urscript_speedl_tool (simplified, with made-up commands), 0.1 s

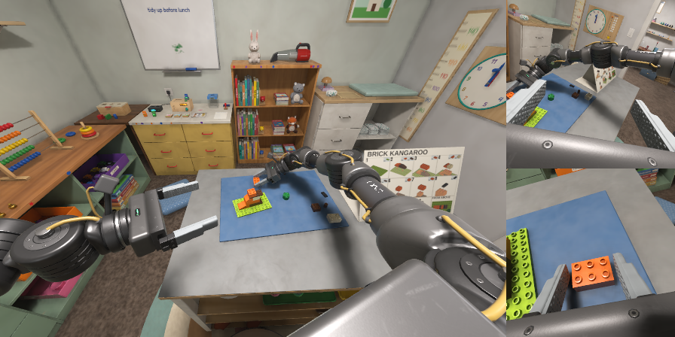R 18 603 632, -83 56 -5, -6 0 100, 57. L -109 279 226, 85 13 51, 52 -7 -85, 110. Base. Camera 1412, 0 64 77, 100 0 0

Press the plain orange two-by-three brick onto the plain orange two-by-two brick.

right: speedl(in_tool([0.005, 0.001, -0.003, 0.00, 0.00, 0.00]), a=5)
right: rq_move(173)
left: speedl(in_tool([0.000, 0.000, 0.000, 0.00, 0.00, 0.00]), a=5)
left: rq_move(0)
set_base([0.000, 0.000, 0.00])
